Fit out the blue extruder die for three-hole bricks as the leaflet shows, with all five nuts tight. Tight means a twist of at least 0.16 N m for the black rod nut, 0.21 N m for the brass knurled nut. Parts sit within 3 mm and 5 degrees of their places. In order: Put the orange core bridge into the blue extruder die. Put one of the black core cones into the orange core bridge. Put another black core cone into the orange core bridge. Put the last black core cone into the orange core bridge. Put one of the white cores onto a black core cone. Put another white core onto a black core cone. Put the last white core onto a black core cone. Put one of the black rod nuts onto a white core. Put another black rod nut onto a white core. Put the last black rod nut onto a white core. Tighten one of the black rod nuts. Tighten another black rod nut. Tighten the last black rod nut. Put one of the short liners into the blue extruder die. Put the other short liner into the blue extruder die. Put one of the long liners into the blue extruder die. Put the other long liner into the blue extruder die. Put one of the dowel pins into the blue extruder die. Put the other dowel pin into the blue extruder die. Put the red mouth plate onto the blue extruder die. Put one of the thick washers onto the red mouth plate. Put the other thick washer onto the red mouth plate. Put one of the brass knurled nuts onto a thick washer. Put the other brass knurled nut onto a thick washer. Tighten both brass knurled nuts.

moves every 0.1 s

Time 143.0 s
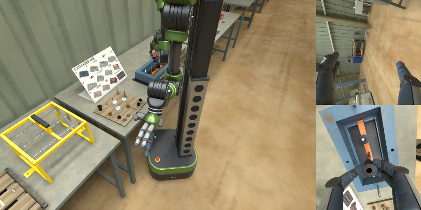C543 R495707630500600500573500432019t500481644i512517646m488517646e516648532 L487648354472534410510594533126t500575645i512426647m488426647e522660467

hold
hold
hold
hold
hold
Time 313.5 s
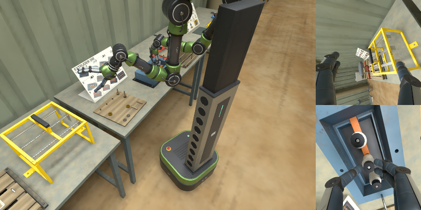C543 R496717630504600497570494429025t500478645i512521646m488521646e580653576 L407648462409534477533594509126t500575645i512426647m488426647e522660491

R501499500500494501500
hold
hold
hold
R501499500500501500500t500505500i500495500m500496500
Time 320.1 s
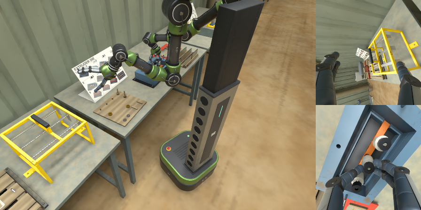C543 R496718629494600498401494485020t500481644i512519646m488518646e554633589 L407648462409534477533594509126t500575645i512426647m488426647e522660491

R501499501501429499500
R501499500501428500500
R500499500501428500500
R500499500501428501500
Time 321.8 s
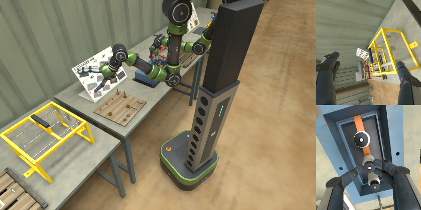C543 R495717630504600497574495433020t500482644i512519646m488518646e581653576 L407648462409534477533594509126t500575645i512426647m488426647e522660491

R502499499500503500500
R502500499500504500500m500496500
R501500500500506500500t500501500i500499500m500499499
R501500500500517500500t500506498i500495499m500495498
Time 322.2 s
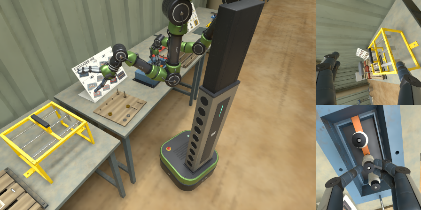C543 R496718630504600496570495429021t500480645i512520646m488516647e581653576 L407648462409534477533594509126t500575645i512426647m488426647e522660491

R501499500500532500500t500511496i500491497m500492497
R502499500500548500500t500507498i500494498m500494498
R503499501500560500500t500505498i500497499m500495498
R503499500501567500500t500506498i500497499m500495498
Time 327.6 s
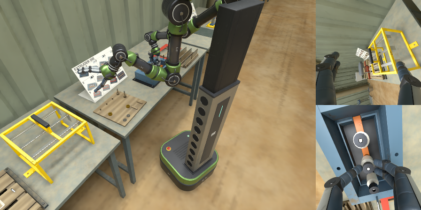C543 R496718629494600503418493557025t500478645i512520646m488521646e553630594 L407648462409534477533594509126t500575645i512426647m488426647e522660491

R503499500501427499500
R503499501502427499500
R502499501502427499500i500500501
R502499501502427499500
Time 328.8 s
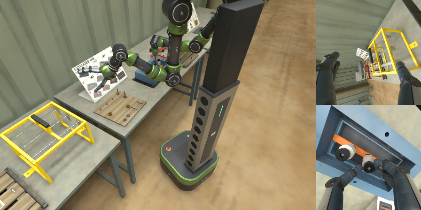C543 R496718630501600495511495401025t500478646i512521647m488521646e574650577 L407648462409534477533594509126t500575645i512426647m488426647e522660491

hold
R501499499500499501500
R501499499
hold
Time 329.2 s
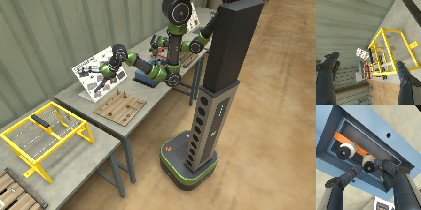C543 R496718630501600495514495401025t500478646i512521647m488521646e575650576 L407649462409534477533594509126t500575645i512426647m488426647e522660491

Rt500505500i500495500m500496500
R501499500500502500500i500494500
R501500500500503500500t500506500i500494500m500495500
R501500500500504500500t500501499i500495499m500495500
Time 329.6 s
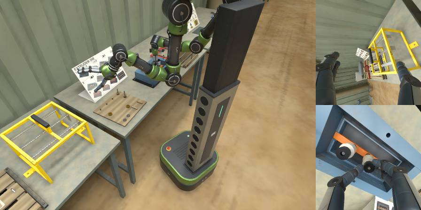C543 R496718630501600495512495401018t500482646i512517647m488517647e574650576 L407648462409534477533594509126t500575645i512426647m488426647e522660491

R501500499500505500500t500502499i500497499m500499500
R502499500500508500500t500511495i500491496m500493497
R502499500500512500500t500521491i500484493m500487494
R502499500500520500500t500527487i500479491m500482492
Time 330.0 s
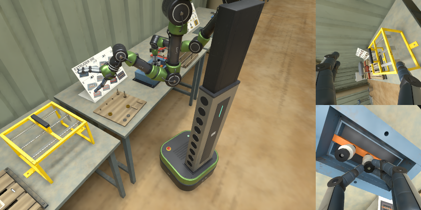C543 R496718630500600495504495400014t500483645i512515646m488515646e573650577 L407649462409534477533594509126t500575645i512426647m488426647e522660491

R502499499500528500500
R502499499500537500500t500519492i500483494m500487495
R502499499500545500500t500519491i500483493m500486494
R502499499500550500500t500522489i500481492m500484493
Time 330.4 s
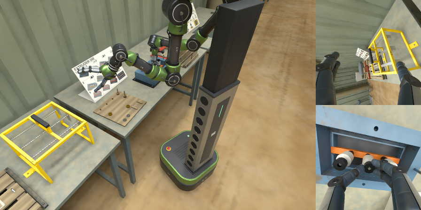C543 R496718630498600495466494406014t500484645i512515647m488515646e568646579 L407648462409534477533594509126t500575645i512426647m488426647e522660491

R502499499500552500500t500524488i500479491m500482493
R502498499500547500500
R502498498500540499500
R502498499500532499500
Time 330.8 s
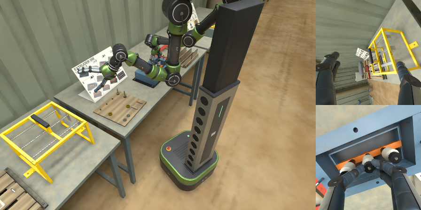C543 R496718630495600497422494438013t500484645i512515646m488515646e561641583 L407648462409534477533594509126t500575645i512426647m488426647e522660491

R501498499500526500500
R501498499500522500500
R501498499500520500500t500522490i500482492m500485493
R501498499500519500500t500524488i500480491m500483492
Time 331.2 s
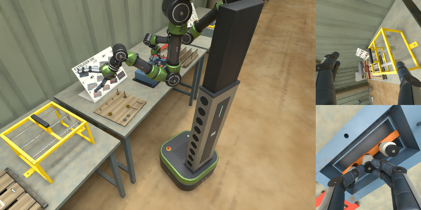C543 R497718630495600499408495462013t500484645i512515646m488515646e557637586 L407648462409534477533594509126t500575645i512426647m488426647e522660491

R501498499500519500500
R501498499499519500500
R501498499499520500500
R501498499500520500500t500522489i500481492m500485493
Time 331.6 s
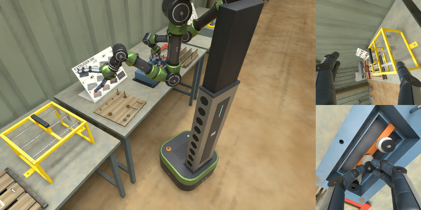C543 R497718630495600499402495481013t500484645i512515646m488515646e554634588 L407648462409534477533594509126t500575645i512426647m488426647e522660491

R501498499500520500500t500523489m500484493
R501498499500519500500t500522490
R501498499500519501500t500523489
R501498499500519501500t500524488i500479491m500482492
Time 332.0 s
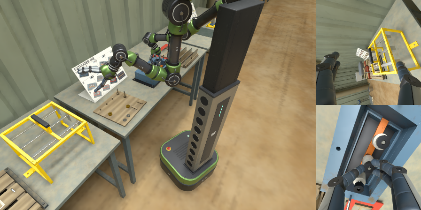C543 R497718629495600501400495506013t500484645i512515646m488515646e553631590 L407648462409534477533594509126t500575645i512426647m488426647e522660491

R501498499500519501500
R501498499500519500500
R501498499500520500500
R501498499499520500500
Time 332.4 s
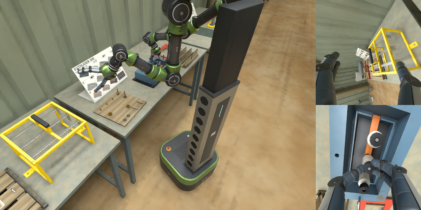C543 R497718629495600502404495529013t500484645i512515646m488515646e552630592 L407648462409534477533594509126t500575645i512426647m488426647e522660491

R501498499499520500500
R501498499500519500500
R501498499500519500500
R501498499500519501500
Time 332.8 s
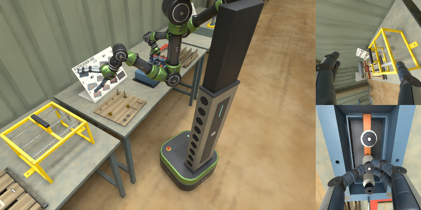C543 R496718629496600503413495549013t500484645i512515646m488515646e552628594 L407648462409534477533594509126t500575645i512426647m488426647e522660491

R501498499500519501500
R501498499500516500500
R501498499500512500500
R501498500500509500500
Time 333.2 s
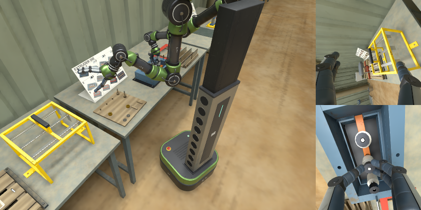C543 R496718629496600504423495563013t500484645i512514646m488515646e553629595 L407648462409534477533594509126t500575645i512426647m488426647e522660491

R502498500500507501500
R502499499500499500500
hold
hold
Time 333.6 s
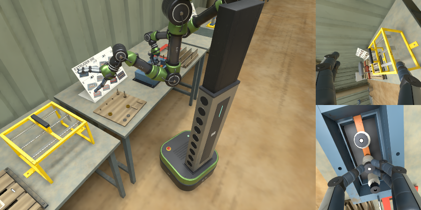C543 R496718629496600504425495566013t500484645i512514646m488515646e553629595 L407648462409534477533594509126t500575645i512426647m488426647e522660491

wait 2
Rt500516493i500487495m500487495
Rt500504499i500497499m500497499
Rt500499500i500501500m500501500
Rt500498500i500502500m500502500
Rt500497500i500503500m500503500
hold
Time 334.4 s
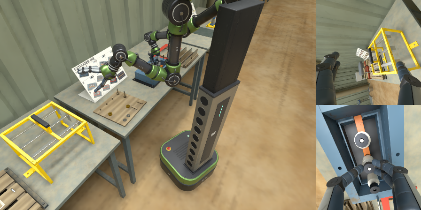C543 R496718629496600504424495565018t500481645i512516647m488518646e553629595 L407648462409534477533594509126t500575645i512426647m488426647e522660491

R502499500i500502500m500502500
Rm500501500
R502499500500495500500t500499500i500503500
R501499500500482500500
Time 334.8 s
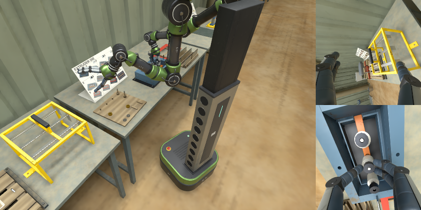C543 R496718629496600504423495563023t500479645i512520647m488520646e553628595 L407648462409534477533594509126t500575645i512426647m488426647e522660491

R501499501500465501500t500499500m500501500
R501499501500449501500t500499500
R502499501500437500500
R502498501500431500500
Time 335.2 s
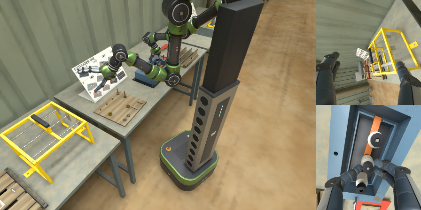C543 R496718630494600500401494509026t500478645i512521647m488521646e552630592 L407649462409534477533594509126t500575645i512426647m488426647e522660491

R502498500501428499500
R502499501501428499500
R502499500501428499500
R501499501501428500500
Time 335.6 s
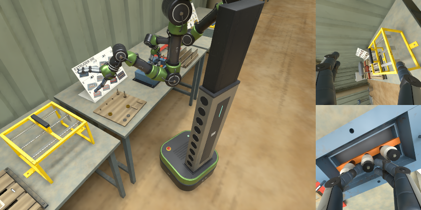C543 R496718630496600495427494432026t500478645i512521647m488521646e559639584 L407648462409534477533594509126t500575645i512426647m488426647e522660491

R501498500501427500500
R501496500501427501500
R501493500501428501500
R501489500501428501500
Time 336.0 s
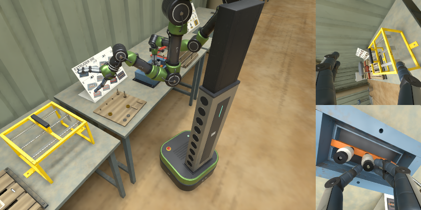C543 R496717630501600493502493400026t500478645i512521647m488521646e571648578 L407648462409534477533594509126t500575645i512426647m488426647e522660491

R501487500501430501500
R500487500501438501500
R502489504501451502500
R508492513
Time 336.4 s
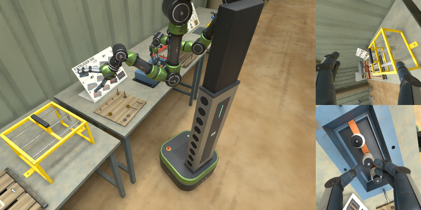C543 R496713630504600496565494424026t500478645i512521647m488521646e579652576 L407648462409534477533594509126t500575645i512426647m488426647e522660491

R515495522501490501500
R519496527500502501500
R519496528500506500500
R518496525500506500500
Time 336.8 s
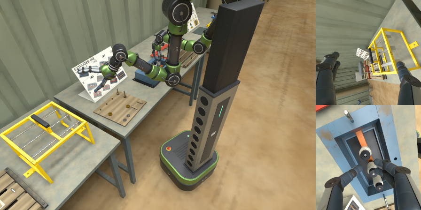C543 R500712638503600496566495425026t500478645i512521647m488521646e582653578 L407648462409534477533594509126t500575645i512426647m488426647e522660491

R514497520500505500500
R509498512
hold
hold
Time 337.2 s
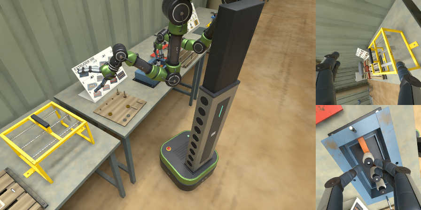C543 R504711643503600496562495422026t500478645i512521647m488521646e582653579 L407648462409534477533594509126t500575645i512426647m488426647e522660491

hold
R502503500500499500500t500499500i500501500m500501500
R503508500500498500500
R503511500500497500500
R502512500500497500500
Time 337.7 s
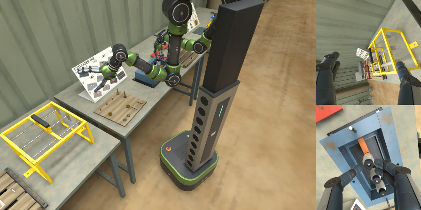C543 R504713643503600496564495423027t500477645i512522647m488522646e583653580 L407648462409534477533594509126t500575645i512426647m488426647e522660491

R501510500500497500500
R501507500
R501504499
hold
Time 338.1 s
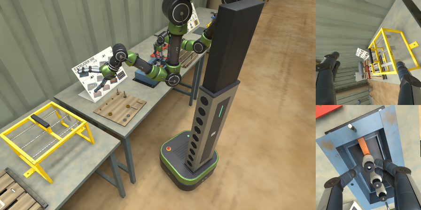C543 R504716643504600496566494425027t500477645i512522647m488522646e582653580 L407648462409534477533594509126t500575645i512426647m488426647e522660491

hold
hold
R501500500500501500500t500504500i500495500m500496500
R501500500500502500500i500494500m500495500
R501499500500504501500t500504500
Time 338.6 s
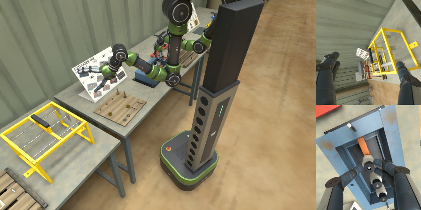C543 R504717643504600496565494425024t500479645i512520647m488520646e582652580 L407648462409534477533594509126t500575645i512426647m488426647e522660491

R502499500500506501500t500504500i500494500m500495500
R502499500500518500500t500504500i500499500m500501500
R502499500500531500500t500502499i500497499m500498499
R502500500500548500500t500507497i500494497m500494497
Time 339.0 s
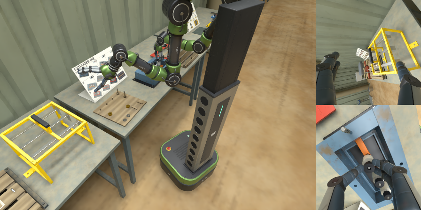C543 R504716643502600495551494414018t500482646i512516647m488519647e581652580 L407648462409534477533594509126t500575645i512426647m488426647e522660491

R502500500500560500500t500511495i500491496m500489496
R502499500501567500500t500512495i500492497
R502499500501570499500
R502498500501571499500
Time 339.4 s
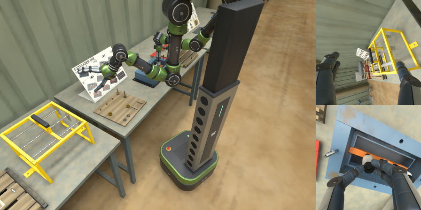C543 R505717643498600494481494402015t500483644i512514646m488516646e574649582 L407648462409534477533594509126t500575645i512426647m488426647e522660491

R502498500501571499500
R501498500500571499500i500492497
R501498499500571499500
R502498499499571499500
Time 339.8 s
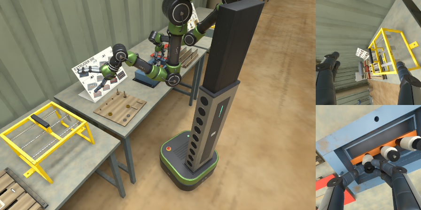C543 R505717643495600497421494439015t500483644i512514646m488516646e563640589 L407648462409534477533594509126t500575645i512426647m488426647e522660491

R502498499499571499500
R502498499499571500500
R502498499499571500500
R502498499499571500500
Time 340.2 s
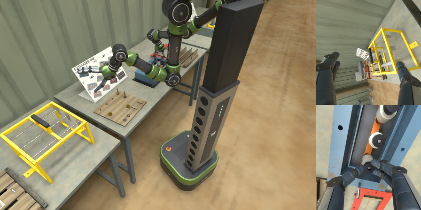C543 R504717642494600503404494526015t500484644i512514646m488516646e557631598 L407649462409534477533594509126t500575645i512426647m488426647e522660491

R502498499499571500500
R502498499498572500500
R501498500498572501500
R501498501499571501500
